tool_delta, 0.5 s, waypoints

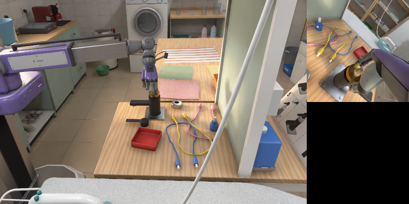R -12 540 1010, 0 100 1, 5 1 -100, 49, tips 15 16 122, 24 81 123, 6 79 123, -8 31 78, -18 32 70. Base. Camera 670, -1 51 86, 100 3 0

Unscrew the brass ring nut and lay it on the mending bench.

R501500499498500540501t500499500i500496500m501499500r500500500l500501501 B500500500
